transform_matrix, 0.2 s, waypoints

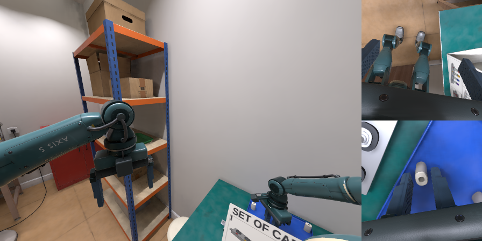R 288 -591 47, 1 1 -100, 91 -42 0, 26. L 415 -43 372, 0 0 -100, 0 -100 0, 110. Base. Camera 112 -44 631, 86 -45 -24, -47 -88 0
right matrix: 0.419 0.908 0.007 0.288 0.908 -0.419 0.005 -0.591 0.008 0.004 -1.000 0.047; gripper: 0.026
left matrix: 1.000 0.001 0.001 0.415 0.001 -1.000 0.000 -0.043 0.001 0.000 -1.000 0.372; gripper: 0.110
base: 0.000 0.000 0.000

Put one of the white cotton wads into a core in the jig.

right matrix: 0.418 0.908 0.008 0.288 0.908 -0.418 0.005 -0.590 0.008 0.005 -1.000 0.037
left matrix: 1.000 0.001 0.001 0.415 0.001 -1.000 0.000 -0.043 0.001 0.000 -1.000 0.371
